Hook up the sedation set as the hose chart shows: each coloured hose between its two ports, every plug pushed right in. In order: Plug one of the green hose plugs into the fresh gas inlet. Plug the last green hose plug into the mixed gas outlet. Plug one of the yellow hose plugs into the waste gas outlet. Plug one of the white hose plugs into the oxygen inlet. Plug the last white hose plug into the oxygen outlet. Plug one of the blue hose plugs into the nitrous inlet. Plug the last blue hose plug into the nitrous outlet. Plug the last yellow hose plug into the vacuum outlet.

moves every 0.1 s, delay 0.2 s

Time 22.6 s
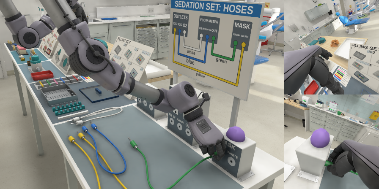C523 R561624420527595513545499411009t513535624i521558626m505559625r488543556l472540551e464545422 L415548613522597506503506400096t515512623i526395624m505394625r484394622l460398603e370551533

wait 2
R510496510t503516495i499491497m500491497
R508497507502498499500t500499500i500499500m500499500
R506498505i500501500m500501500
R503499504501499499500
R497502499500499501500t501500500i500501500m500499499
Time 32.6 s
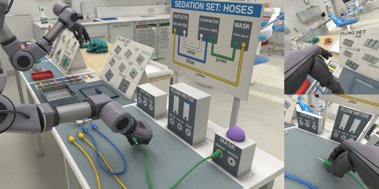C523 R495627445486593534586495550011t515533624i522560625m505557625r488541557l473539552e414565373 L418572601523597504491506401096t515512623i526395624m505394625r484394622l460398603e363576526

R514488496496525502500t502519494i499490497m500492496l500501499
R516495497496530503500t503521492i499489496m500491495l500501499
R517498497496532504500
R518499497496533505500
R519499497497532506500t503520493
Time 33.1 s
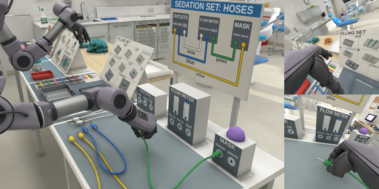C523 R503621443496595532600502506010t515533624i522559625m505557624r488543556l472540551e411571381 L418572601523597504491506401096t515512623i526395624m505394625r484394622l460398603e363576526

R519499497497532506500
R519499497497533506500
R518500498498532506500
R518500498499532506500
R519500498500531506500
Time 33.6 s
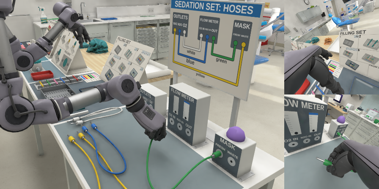C523 R513620441504596528585512449010t515533624i522559625m505557624r488543556l472540550e418577401 L418572601522597504491506401096t515512623i526395624m505394625r484394622l460398603e363576526

R520504501500527506500
R520507504500522505500
R515508506500514503500
R510507506500507501500
R505504503t502517494i499491497m500492497
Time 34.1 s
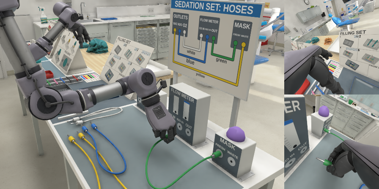C523 R523623442507596527553519418010t514533624i522559625m505557624r488543556l472540550e431576416 L418572601523597504491506401096t515512623i526395624m505394625r484394622l460398603e363576526

R502501501500501500500t502514496i499493498m500494498
hold
Rm500493497
hold
R501500501
R505500503
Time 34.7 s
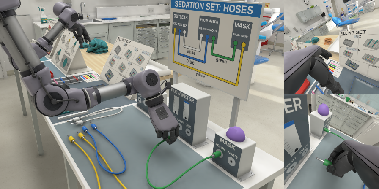C523 R525624442508596526551519416011t514533624i522560625m505558625r488543556l472540550e432576419 L418572601523597504491506401096t515512623i526395624m505394625r484394622l460398603e363576526

R510501506500501500500
R516501510
R519502512500501501500
R517501511t503515495i499491497
R513500508500501500500t503517494i499490496m500491496
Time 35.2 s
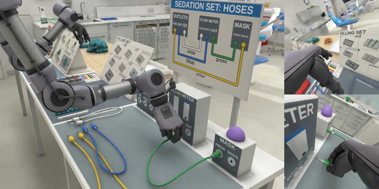C523 R531624447507596527550519416011t514533624i522560625m505558625r488543556l472540550e438573425 L418572601522597504491506401096t515512623i526395624m505394625r484394622l460398603e363576526

R508500505t503515495i499491497m500492496
R505500503t502514495i499492497m500493497
R503500501
hold
hold
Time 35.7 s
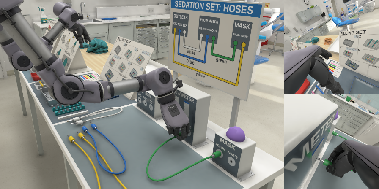C523 R535625449508596527549519415011t515533624i522559625m505557625r488543556l472540550e442571429 L418572601523597504491506401096t515512623i526395624m505394625r484394622l460398603e363576526

hold
R503499503t503520493i499490496m500491495
R507497505t503522492i499489496m500490495
R509497507500500499500t503523492i499488496m500489495
R510496509501500498500t504526490i499486495m500488494
R510495510t505529488i499485494m500486493
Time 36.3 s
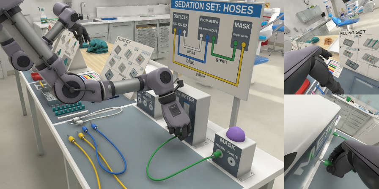C523 R537624450507596526549519415010t514533624i522559625m505557625r488543556l472540550e444570430 L418572601522597504491506401096t515512623i526395624m505394625r484394622l460398603e363576526

R511494510501501498500t506531486i499483493m500484492
R512494511502501498500
R513493512t506531486
R515493513
R515494512
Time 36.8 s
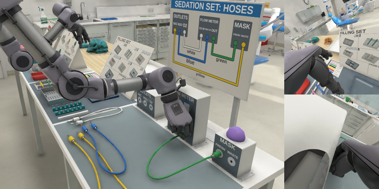C523 R539624451508596526548519414009t513534624i522559625m505558625r488543556l472540550e446568433 L417572600522597504491506401096t515512623i526395624m505394625r484394622l460398603e363576526

R512494511
hold
hold
R508495508t505524490i499487495m500487494
R506496506501499498500t501508498i500496499m500496499
R504497505501499499500t500499500i500501500m500501500
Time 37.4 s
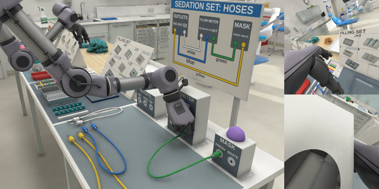C523 R540624452508596526548519414009t513534624i522559625m505558625r488543556l472540550e447567434 L417572600522597503491506401096t515512623i526395624m505394625r484394622l460398603e363576526

R502499503
R501500501501499500500t500499500
R499500499500498500500t500499500i500500499m500501500
R497496498500498500500t500497500i500502500m500503500
R494490497500497500500t501494500i501507500m500508500r500499503l500499502
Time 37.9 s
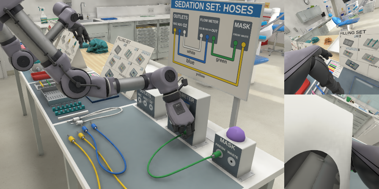C523 R540624452508596526549519415014t513532624i522561625m505560626r488543556l472540550e446568433 L418572601522597504491506401096t515512623i526395624m505394625r484394622l460398603e363576526

R486483496499493499500t502493500i501508500m500509499r500497506l500499504
R477480495499488498500t502496500i500505500m500506500r500497506l500499505
R463487495499481498500i500501500m500502500r500498506l500499505
R450493496498475497500r500500505l500499504
R440498497498471496500l500499504
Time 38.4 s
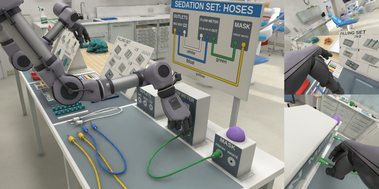C523 R532617450506596526561517422029t514526624i522569625m505569625r489540561l473539555e436575423 L418572601523597504491506401096t515512623i526395624m505394625r484394622l460398603e363576526

R437501498499469496500r500500502
R437502498500468496500
R438502498501468496500
R437501498501469495500
R437501498502469495500
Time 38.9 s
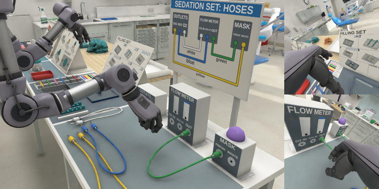C523 R500616448500597525594509466028t515525624i522568625m505569625r489540566l473538560e402579403 L418572601523597503491506401096t515512623i526395624m505394625r484394622l460398603e363576526

R436502498503468496500
R435502498503468497500
R436502498503468497500
R437502499504468497500
R443503499505471497500
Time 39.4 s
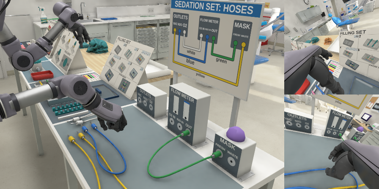C523 R466617447493597525597501523028t515525624i522568625m505569625r489540566l473538560e373567385 L418572601522597503491506401096t515512623i526395624m505394625r484394622l460398603e363576526

R450505500505475498500
R466507502503482499500
R481507502502489500500
R492505501
R498501500
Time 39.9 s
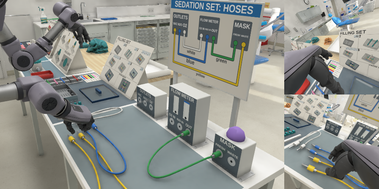C523 R441619447487596526578494563028t515525624i522568625m505569625r489540566l473538560e362556376 L418572601522597504491506401096t515512623i526395624m505394625r484394622l460398603e363576526

hold
hold
R497507504
R493515509
R489522515
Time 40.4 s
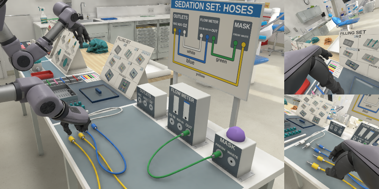C523 R439621447485595526576494564028t515525624i522568625m505569625r489540566l473538560e361556377 L418572601523597504491506401096t515512623i526395624m505394625r484394622l460398603e363576526

R488526516500501500500
R490525513
R493520509
R496514504
R498509502
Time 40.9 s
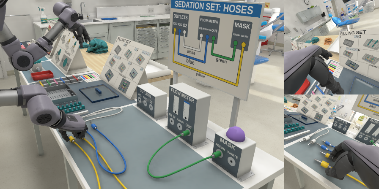C523 R434633454486595526577494564028t515525624i522568625m505569625r489540566l473538560e355560392 L418572601523597504491506401096t515512623i526395624m505394625r484394622l460398603e363576526

R499505501
hold
hold
hold
Rt501500501
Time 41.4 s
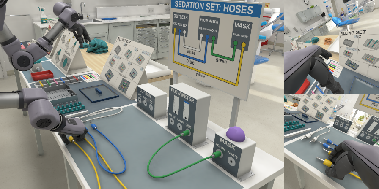C523 R433635455486595526577494564028t515525624i522568625m505568625r489540566l473538560e355561394 L418572601523597504491506401096t515512623i526395624m505394625r484394622l460398603e363576526

Ri500499500m500499500
Rt500504500i500495500m500496500
Rt500505500
Rt500505500i500495500m500496500
Rt500505500i500495500m500496500
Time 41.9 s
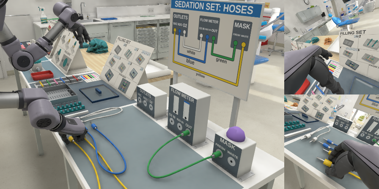C523 R433635455486595526577494564022t515528624i522565625m505565625r489540566l473538560e355561394 L418572601523597504491506401096t515512623i526395624m505394625r484394622l460398603e363576526

Rt500504500i500495500m500496501
Rt500505500i500495500m500496501
Rt500500499i500500499m500496501
Rm500495500
Rm500494500
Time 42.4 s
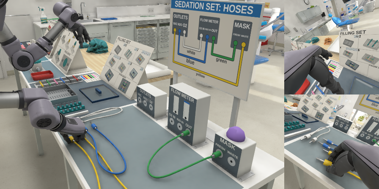C523 R434635455486595527577493564014t515531625i522561626m505560626r489540566l473538560e355561394 L418572601523597504491506401096t515512623i526395624m505394625r484394622l460398603e363576526

R498502498500500501500i500501500m500494500
Rt501509498i500498499m500497498r500500499l500500499
Rt501518495i499493498m500494496r500500497l500500497
Rt502524492i499490497m500491495
Rt502521493m500490495r500500497
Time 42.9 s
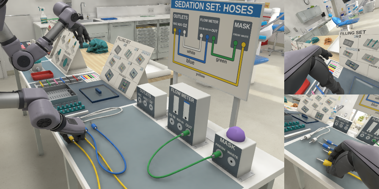C523 R433635455486595527577493564012t515533624i522561624m505558625r489540565l473538558e355561393 L418572601523597504491506401096t515512623i526395624m505394625r484394622l460398603e363576526

Ri499490497m500489495r500500497l500500498
Rl500500498
Rr500500497l500500498
Rr500501497l500500498
R499501499
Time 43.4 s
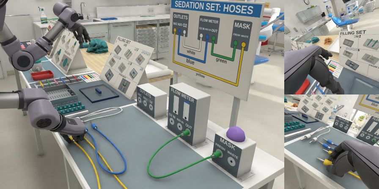C523 R433635455486595527577494564010t515534624i522560625m505558625r489540560l473538555e355561393 L418572601523597504491506401096t515512623i526395624m505394625r484394622l460398603e363576526

R499496499500501500500r500501498l500501498
R501489498500502500500
R504478497500504500500t501516494i499492497m500491495r500501498l500501498
R510470496499506500500t501513496i499493498m500492497
R522471496499510501500r500501499l500501499
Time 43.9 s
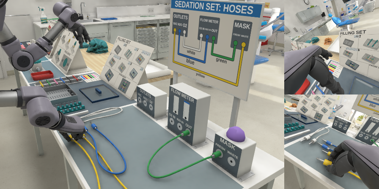C523 R434630454486595528579494561010t515534624i522560625m505558625r488541557l473539552e353559393 L418572601523597504491506401096t515512623i526395624m505394625r484394622l460398603e363576526

R535474496500514501500r500501499l500501499
R549480497500516500500t502516494i499492497m500491495
R557484498499519500500t502518494i499491497m500490495
R562486499499521500500t502520492i499490496m500489494
R562487499500520500500
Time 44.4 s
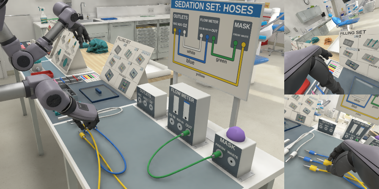C523 R455617453493595530592495538010t515533624i522560625m505557625r488543555l472540551e365566391 L418572601523597504491506401096t515512623i526395624m505394625r484394622l460398603e363576526

R562486498499520500500
R563486498499521501500
R563487498499521501500
R560488495499521500500
R557492486499521500500
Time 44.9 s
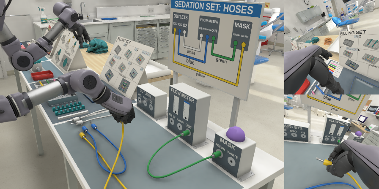C523 R489610452502595530600497501010t515534624i522560625m505557625r488543555l472540551e394576394 L418572601523597504491506401096t515512623i526395624m505394625r484394622l460398603e363576526

R550499476499520500500
R544506463499521500500
R541511454500522500500
R539512450500521500500
R538513449499521501500
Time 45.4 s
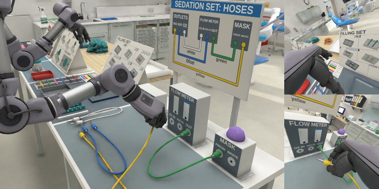C523 R516610437513595527593498462010t515534624i522560625m505557625r488543555l472540551e417574390 L418572601523597504491506401096t515512623i526395624m505394625r484394622l460398603e363576526

R537513450499521501500
R537513451500520500500
R538514450500520500500
R537514453499520501500
R534514464500518501500
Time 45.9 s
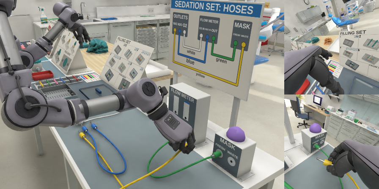C523 R537617410521595522572500431010t515534624i522560625m505557625r488543555l472540551e433567385 L418572601523597504491506401096t515512623i526395624m505394625r484394622l460398603e363576526

R531515477500515500500
R521513491499509500500
R512510500499505500500
R505506502
Rt501513496i500493498m500493497
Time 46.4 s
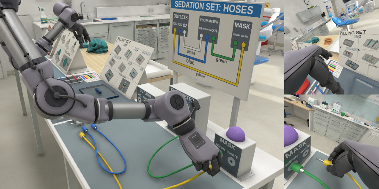C523 R552623400525595517555500416010t515534624i522560625m505557625r488543555l472540551e446565396 L418572601523597504491506401096t515512623i526395624m505394625r484394622l460398603e363576526

hold
hold
R505501503500501500500
R510502506
R516502510500502500500
R519502511500503500500
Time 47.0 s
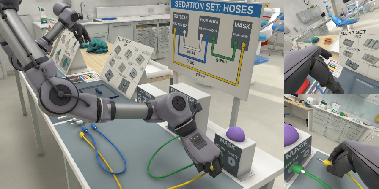C523 R554624401525595516553500415011t515533624i522560625m505557625r488543555l472540551e448565400 L418572601522597504491506401096t515512623i526395624m505394625r484394622l460398603e363576526

R518501511t502515495
R512501508t502517495i499492497m500491496
R507501504t501514495i499493497m500492496
R504500503t501513496m500493496
R502499502
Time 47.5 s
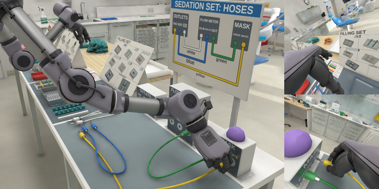C523 R561625406526595515551500414010t515533624i522560625m505557625r488543555l472540551e456562411 L418572601522597504491506401096t515512623i526395624m505394625r484394622l460398603e363576526

Rm500493497
hold
hold
R504499503t502519493i499491497m500490495
R508498506t502521493i499490497
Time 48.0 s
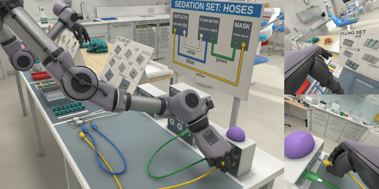C523 R562625406526595515551500414011t515533624i522560624m505557625r488543555l472540551e457562412 L418572601523597504491506401096t515512623i526395624m505394625r484394622l460398603e363576526

R510497508t503522492i499489496m500489494
R511496509501500499500t504525491i499487496m500487494
R511496510501501498500t504527489i499486495m500485493
R511495511t505530487i499484494m500484492
R512494513502500498500m500483491
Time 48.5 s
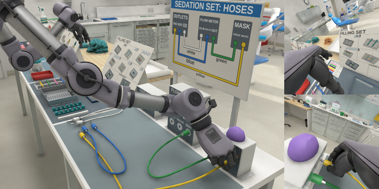C523 R565624408525596515550500414010t514534624i522559625m505558625r488543555l472540551e461559416 L418572601522597504491506401096t515512623i526395624m505394625r484394622l460398603e363576526

R513494513t506531486i499485494m500484491
R515495514
R514495513
R511495511501499498500
hold
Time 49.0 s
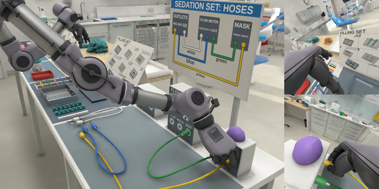C523 R567624410526595515549500413009t513535624i522559625m505558626r488543555l472540551e465555421 L418572600522597504491506401096t515512623i526395624m505394625r484394622l460398603e363576526

hold
R508496510t504523491i499489496m500487494
R506497508t501508498i500496499m500495498
R504498506501498499500t500499500i500501500m500501500
R503499504
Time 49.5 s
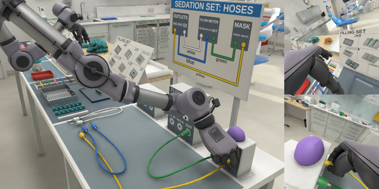C523 R567624409526595514549500413010t513535624i522560625m505558626r488543555l472540551e464556420 L418572600522597503491506401096t515512623i526395624m505394625r484394622l460398603e363576526

R501500502500499500500t500499500
R499500500500499500500t500499500i500500499m500501500
R498496498500498500500t500497500i500502500m500503500
R495490497500496500500t501493500i501507500m500508500r500499503l500499502
R490483498500492500500i501508500m500509499r500499505l501498505
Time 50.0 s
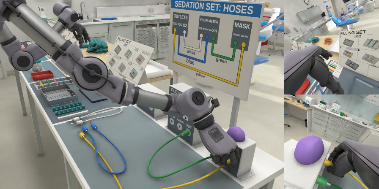C523 R567624409526595515551500414014t513532624i522562625m505561626r488543555l472540551e462558418 L418572601523597504491506401096t515512623i526395624m505394625r484394622l460398603e363576526

R484480501500488500500t502495500i500505500m500505499r500499506l501498506
R477485510500481500500i500501501r500499506l500499505
R470492518500474500500r500499505l500500504
R466498523500470500500i500499500r500499504
R464500527500467500500
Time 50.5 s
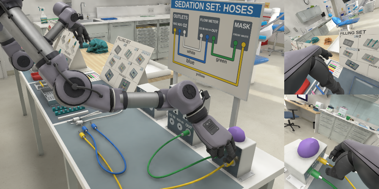C523 R558616412522596520569499428029t515525624i522569625m505569625r489541563l473538557e448565400 L418572601523597504491506401096t515512623i526395624m505394625r484394622l460398603e363576526

R464501529500466500500
R464501529501466500500
R464501528501466500500
R464500528501466500500
R465500528501467500500
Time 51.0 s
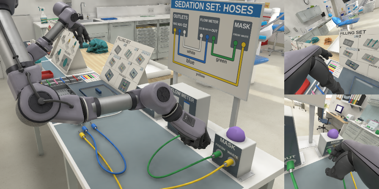C523 R538616426508596528598498480029t515525624i522568625m505569625r489540566l473538559e434566383 L418572601523597504491506401096t515512623i526395624m505394625r484394622l460398603e363576526

R466500529501467500500
R465501529501467500500
R465501529501467500500
R465500529501467500500
R465500529501466500500
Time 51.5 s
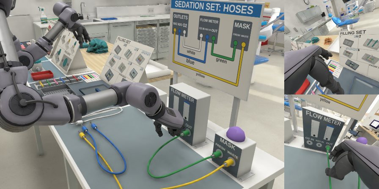C523 R518617442491596527591497541029t515525624i522568625m505569625r489540566l473538559e430564377 L418572601522597504491506401096t515512623i526395624m505394625r484394622l460398603e363576526

R465501530502466500500
R466501530502467500500
R465500530501467500500
R465500530501467501500
R465500530501467501500
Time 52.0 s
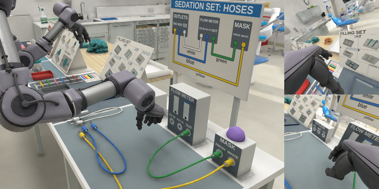C523 R498617457477596518551496586029t515525624i522568625m505569625r489540566l473538559e430567384 L418572601522597504491506401096t515512623i526395624m505394625r484394622l460398603e363576526

R464500531501467500500
R465501530501468500500
R468501527500471501500
R476500521500479501500
R485500514500487501500
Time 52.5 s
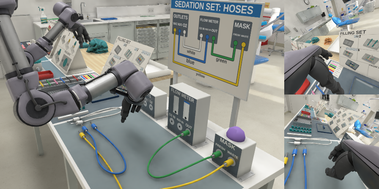C523 R479618472471596504494494600029t515525624i522568625m505569625r489540566l473538559e428576406 L418572601522597504491506401096t515512623i526395624m505394625r484394622l460398603e363576526

R493501506500493501500
R498500502
hold
hold
B500500501
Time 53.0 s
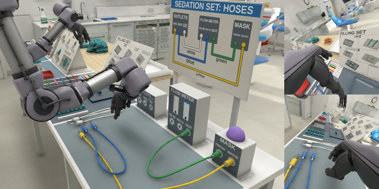C523 R473618476470595499476494597029t515525624i522568625m505569625r489540566l473538559e427577413 L418572601522597504491506401096t515512623i526395624m505394625r484394622l460398603e363576526

B497500508
B492499520
B486498535
B481497548
B477497559
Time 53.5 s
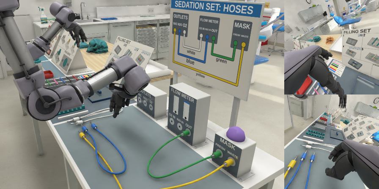C523 R470617481470595497471494596029t515525624i522568625m505569625r489540566l473538559e428577414 L408572602522597505496506400096t515512623i526395624m505394625r484394622l460398603e357576524

B473496567
B471495572
B471495574
B472495572
B474496566
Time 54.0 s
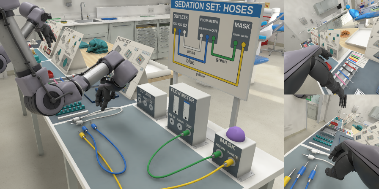C523 R451618496472595489448494585029t515525624i522568625m505569625r489540566l473538559e427577421 L361572598521597510521506402096t515512623i526395624m505394625r484394622l460398603e331576509

B477496559
B480497550
B485498538
B491499523
B497500508
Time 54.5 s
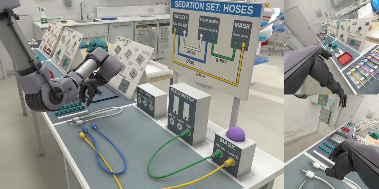C523 R434618504474595484432494573029t515525624i522568625m505569625r489540566l473538559e426577427 L325572586518597514541506409096t515512623i526395624m505394625r484394622l460398603e314576493

hold
hold
hold
hold
R498508497500502500500
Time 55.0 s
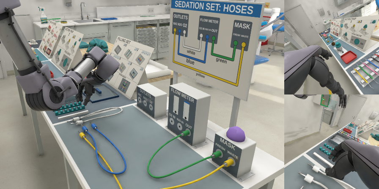C523 R433617505475595484431494572029t515525624i522568625m505569625r489540566l473538559e426577427 L323572585518597515542506410096t515512623i526395624m505394625r484394622l460398603e313576492

R495517493500504500500
R491526488500505500500
R490531487500506500500
R492530489500505500500
R494523493500503499500
